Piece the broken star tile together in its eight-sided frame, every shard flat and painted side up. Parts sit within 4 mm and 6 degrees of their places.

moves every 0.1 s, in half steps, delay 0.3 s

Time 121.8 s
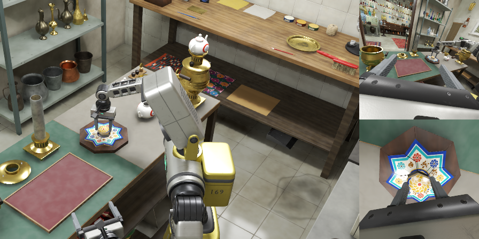C537 R445855681500600500401500510055e512776674 L459784494456507589589498545110e534831441

R500508500
R498508500
R498510500
R500510500
R502510500
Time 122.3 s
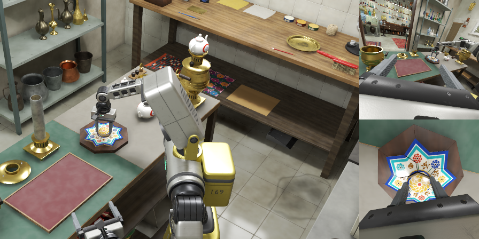C537 R445858681500600500401500512055e512777674 L459784494456507589589498545110e534831441

R500508500
R500506500
hold
hold
R500502500500500500510
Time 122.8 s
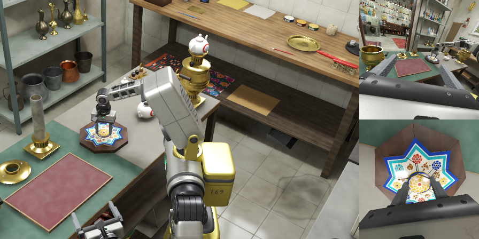C537 R445861681500600500401500512055e511777674 L459784494456507589589498545110e534831441

R500502500500500500505
R502498500
R500476500
R498446500
R499414496505500505500
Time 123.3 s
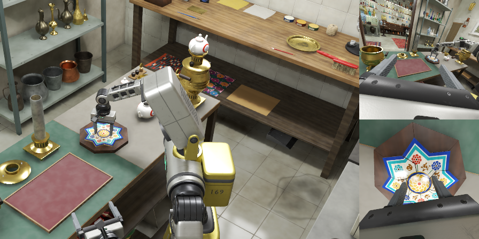C537 R445861681500600500401500512061e510777674 L459784494456507589589498545110e534831441

R503396492511502510540
R506386485517500519540
R511390471523500524540e562514504
R520416449524500524515e559522501
R532448428523500522500
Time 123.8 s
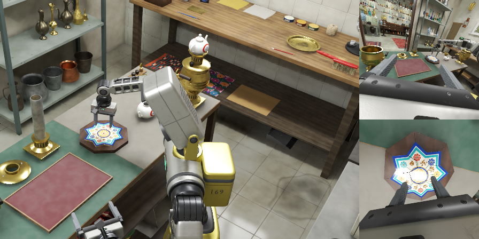C537 R445844680496600504401496512064e518776675 L459784494456507589589498545110e534831441

R534478424516500517500
R533494432509500509500
R524500449
R516502466500500500500
R507502481
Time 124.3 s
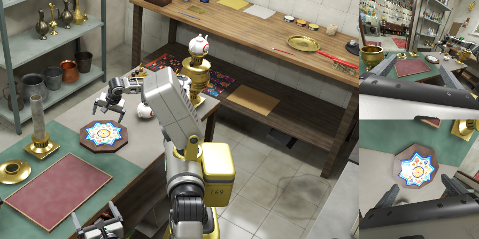C537 R451825666477594523404474509110e532780675 L459784494456507589589498545110e534831440

R504502488
hold
hold
hold
hold
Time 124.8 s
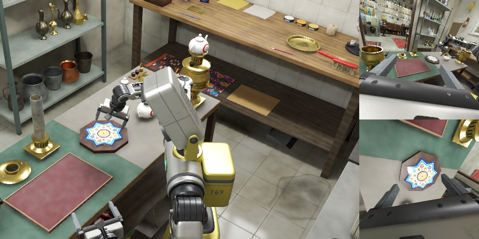C537 R455825657475594525404472509110e533780675 L459784494456507589589498545110e534831440

hold
hold
hold
hold
hold
